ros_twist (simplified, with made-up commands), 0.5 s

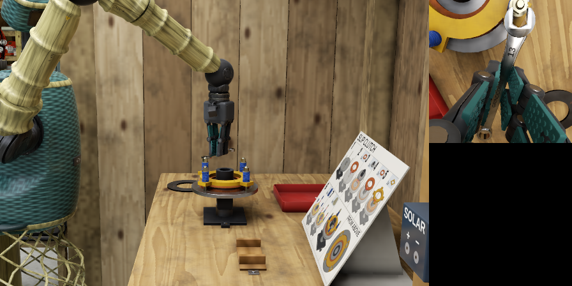R 673 -47 174, 0 -1 -100, -91 42 -1, 13. Base. Camera 882 -1688 512, -13 97 -19, 99 14 1

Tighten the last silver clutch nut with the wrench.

twist: {linear: {x: 0.002, y: 0.015, z: 0.014}, angular: {x: 0.00, y: 0.01, z: 0.02}}
gripper: {position: 0.000}
cmd_vel: {linear: {x: 0.000, y: 0.000}, angular: {z: 0.002}}
